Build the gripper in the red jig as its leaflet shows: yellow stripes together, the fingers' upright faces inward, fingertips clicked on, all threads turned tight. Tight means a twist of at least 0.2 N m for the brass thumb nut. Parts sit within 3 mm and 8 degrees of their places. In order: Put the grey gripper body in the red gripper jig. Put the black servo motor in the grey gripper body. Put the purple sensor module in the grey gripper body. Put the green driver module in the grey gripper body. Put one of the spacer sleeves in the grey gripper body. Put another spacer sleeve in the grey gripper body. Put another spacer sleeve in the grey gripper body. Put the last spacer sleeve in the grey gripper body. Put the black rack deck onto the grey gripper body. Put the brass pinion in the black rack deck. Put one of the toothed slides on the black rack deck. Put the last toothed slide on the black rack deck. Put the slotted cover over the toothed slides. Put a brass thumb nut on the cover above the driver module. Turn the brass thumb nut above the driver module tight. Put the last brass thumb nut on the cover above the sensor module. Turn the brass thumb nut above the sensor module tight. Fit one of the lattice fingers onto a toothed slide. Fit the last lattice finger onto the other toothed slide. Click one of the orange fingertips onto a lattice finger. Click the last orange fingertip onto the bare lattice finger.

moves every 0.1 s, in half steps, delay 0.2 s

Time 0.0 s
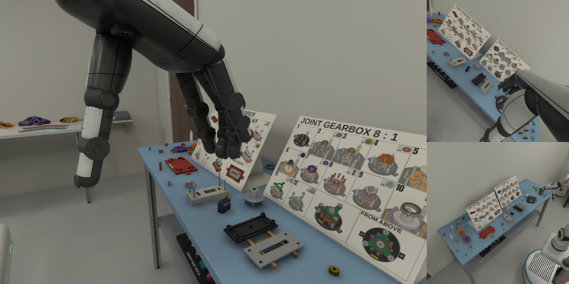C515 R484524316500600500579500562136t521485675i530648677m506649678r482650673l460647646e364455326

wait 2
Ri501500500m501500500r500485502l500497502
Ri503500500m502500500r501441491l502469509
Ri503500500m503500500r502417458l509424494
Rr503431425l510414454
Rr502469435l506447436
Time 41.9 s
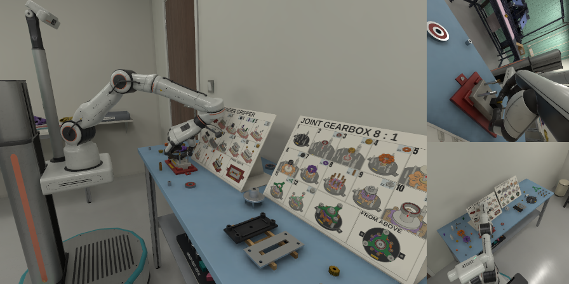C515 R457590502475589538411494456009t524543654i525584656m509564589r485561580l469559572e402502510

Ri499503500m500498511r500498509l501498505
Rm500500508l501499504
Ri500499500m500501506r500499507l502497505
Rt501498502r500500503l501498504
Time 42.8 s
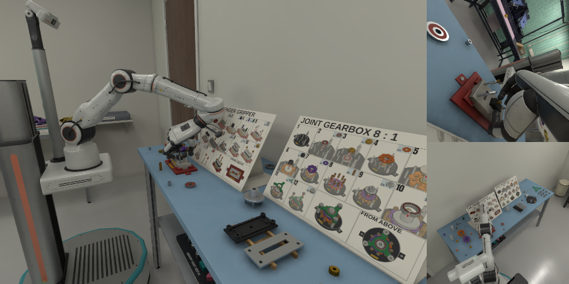C515 R457589502476589538411495456017t524538655i524592657m509562605r486557593l470555584e402502510

R496474501485496492500t501501500
R497466503481496491500t500501499i500502500
R497462503483496492500
R497464503488496495500
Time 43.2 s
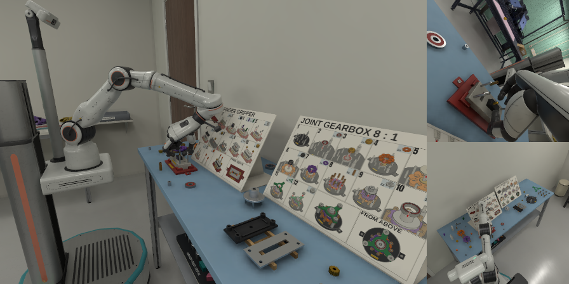C515 R457586502479593531411495455017t525538656i524592657m509562605r486557594l470555584e399499512

R499454511493490498500t500501500
R502442522495484497500
R505438546496470495500
R507440567495458495500
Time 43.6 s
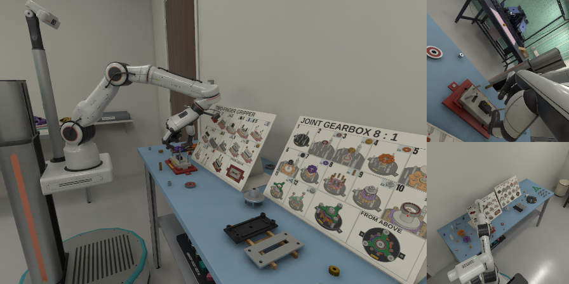C515 R457577503481596522414494450018t525539655i524594657m509562605r486557594l470555584e395494515

R509448581494450493500
R510456587495448491500
R510460593497448490500
R510464595499448490500
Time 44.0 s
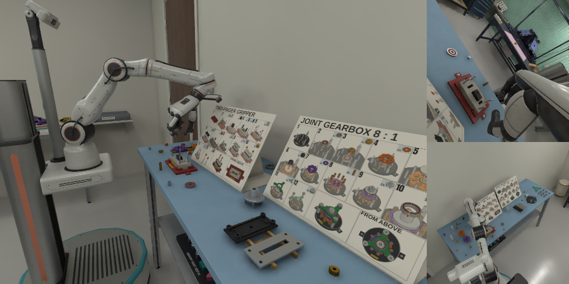C515 R459565517480597512434496425017t525540655i524594657m509562605r486557594l470555584e389489524

R513468596501448489500
R517468595502450491500
R521476596504450493500
R524484597504450493500
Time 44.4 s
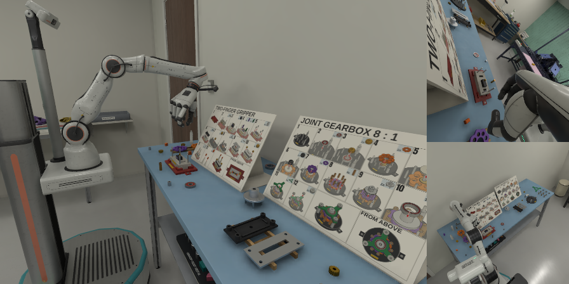C515 R462558537483599504468498405017t525540655i524594657m509562605r486557594l470555584e382485534

R524496599504450493500
R527504601504448493500
R526512597504448491500
R526518597505448490500
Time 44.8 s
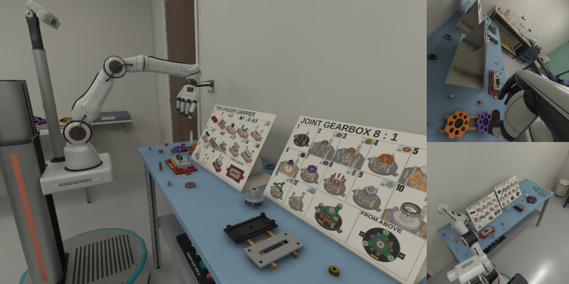C515 R469556562486599499511500401017t525540655i524594657m509562605r486557594l470555584e378486544

R525524595506448492500
R524528593506448492500
R524530591505450490500
R524532591505450490500
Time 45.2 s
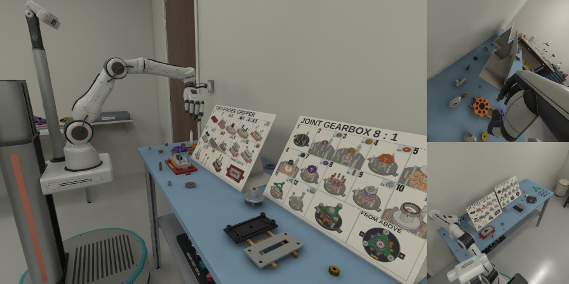C515 R474561580491599497544501410017t525540655i524594657m509562605r486557594l470555584e377486549

R525536588506450492500
R524540585508450491500
R521540573509456493500
R516538556509466493500
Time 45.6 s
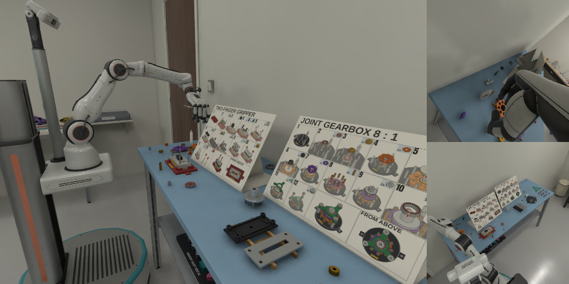C515 R480570603497600496578500437017t525540655i524594657m509562605r486557594l470555584e375488555

R510536537507478494500
R505532517505488496500
R503518503
R503508497
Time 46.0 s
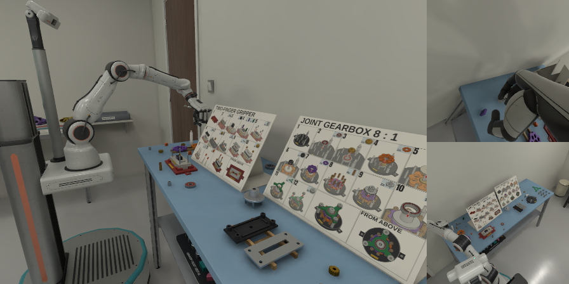C515 R482577613499600498588500452017t525540655i524594657m509562605r486557594l470555584e376489556

R501500496502500499500
hold
hold
hold
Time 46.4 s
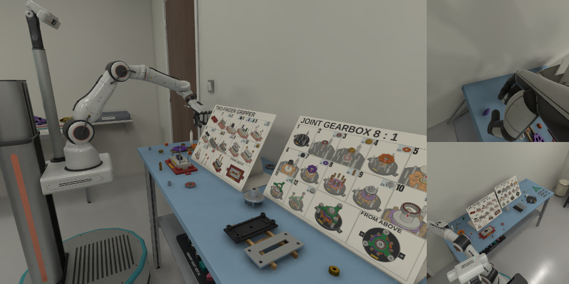C515 R482579613500600500588500453017t525540655i524594657m509562605r486557594l470555584e376489556

hold
hold
R501498496
hold
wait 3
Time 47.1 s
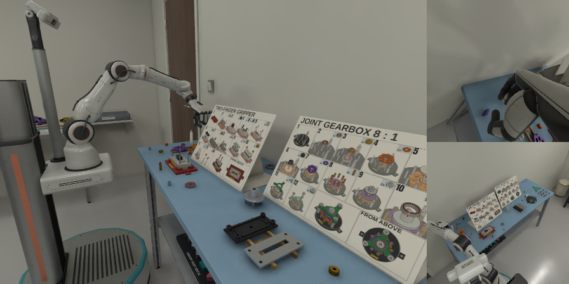C515 R483579613500600500588500453017t525540655i524594657m509562605r486557594l470555584e376489556

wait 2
R494516500499498498500
R490536501501494498500
R490554501
R494560500
R498554499
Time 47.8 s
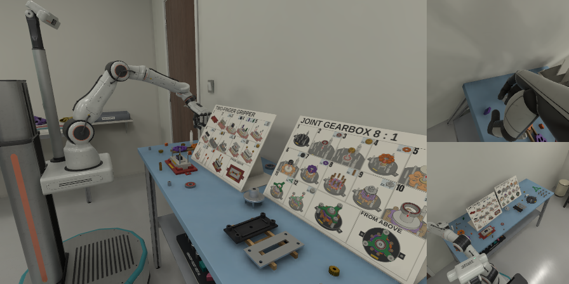C515 R482583613500600500589500455017t525540655i524594657m509562605r486557594l470555584e375489556

R499534498
R499516498
hold
hold
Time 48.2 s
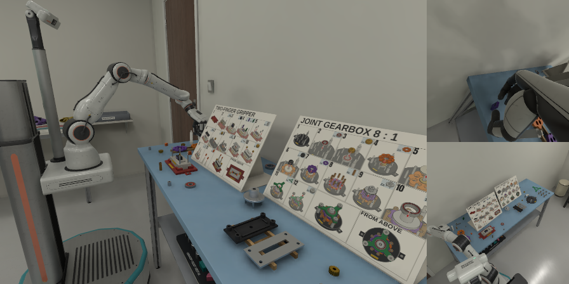C515 R481594613500600500590500456017t525540655i524594657m509562605r486557594l470555584e377491558

Rt500502500i500497500
Rt500508500i501492500
Rt499511500i501488500
Rt500510500i501493500
Ri501495500
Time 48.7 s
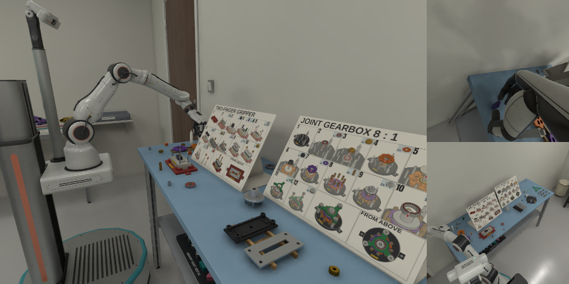C515 R481595613501600500590500456013t525542655i525591657m509562605r486557594l470555584e377491558

Rt500495499i500498499l500501500
Rt501497497i501495497m500500497r500500497l500501497
Rt501502496i501492495m500499495r500500496l501501496
Rt501505497i501494497r500500496
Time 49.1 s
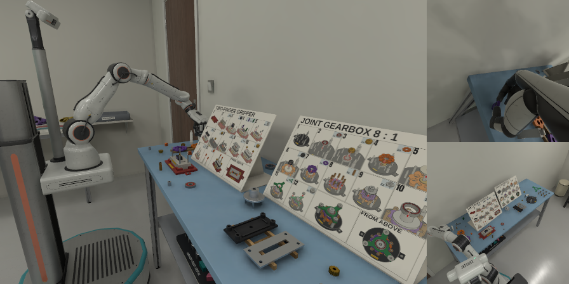C515 R481594613501600500590500456004t524547655i525584657m509562605r486557593l470555584e377491558

Rt500509498i501493498m500500495r500500496l501501496
Rm500500495r500500496
Ri501493498r500501496l501501497
Ri501491497m500500496r500501496l500501497
